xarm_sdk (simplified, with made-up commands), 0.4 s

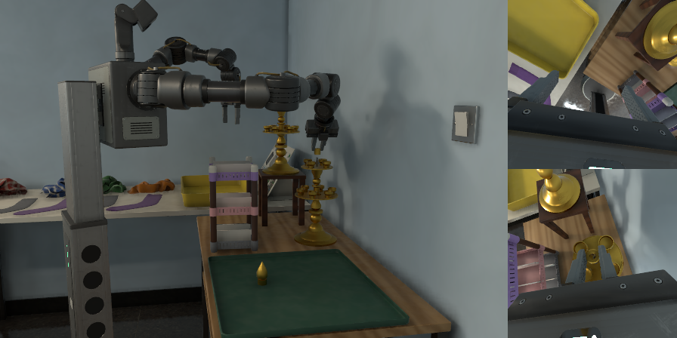R 677 -281 362, 28 58 -77, 90 -44 0, 22. L 588 243 438, 0 0 -100, 0 -100 0, 110. Base. Camera -354 -1553 545, 50 85 -16, 86 -51 0
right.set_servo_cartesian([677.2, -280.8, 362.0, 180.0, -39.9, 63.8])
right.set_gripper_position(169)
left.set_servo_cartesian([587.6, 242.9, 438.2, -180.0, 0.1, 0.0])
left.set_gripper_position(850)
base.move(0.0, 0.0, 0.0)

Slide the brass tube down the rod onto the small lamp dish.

right.set_servo_cartesian([677.4, -279.4, 352.7, 179.9, -40.0, 63.7])
right.set_gripper_position(0)
left.set_servo_cartesian([587.3, 243.3, 438.2, -180.0, 0.1, 0.0])
